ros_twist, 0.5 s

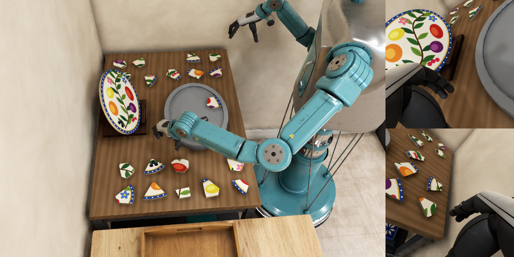R 399 -290 118, 0 0 -100, 100 0 0, 96, tips 15 -12 123, 21 106 124, 4 106 125. L 566 330 71, 0 0 -100, -90 44 0, 72, tips 15 -3 125, 24 -90 126, 7 -90 126. Base. Camera 300 1051 1107, 15 -61 -78, -97 -26 2

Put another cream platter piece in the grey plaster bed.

right_twist: {linear: {x: 0.000, y: 0.000, z: 0.000}, angular: {x: 0.00, y: 0.00, z: 0.00}}
right_gripper: {position: 0.096}
right_thumb: {thumb_x: 0.000, thumb_y: 0.000, thumb_z: 0.000}
right_index: {index_x: 0.000, index_y: 0.000, index_z: 0.000}
right_middle: {middle_x: 0.000, middle_y: 0.000, middle_z: 0.000}
left_twist: {linear: {x: 0.055, y: 0.142, z: -0.047}, angular: {x: 0.00, y: 0.00, z: 0.26}}
left_gripper: {position: 0.072}
left_thumb: {thumb_x: 0.000, thumb_y: 0.000, thumb_z: 0.000}
left_index: {index_x: 0.000, index_y: 0.000, index_z: 0.000}
left_middle: {middle_x: 0.000, middle_y: 0.000, middle_z: 0.000}
cmd_vel: {linear: {x: 0.000, y: 0.000}, angular: {z: 0.000}}
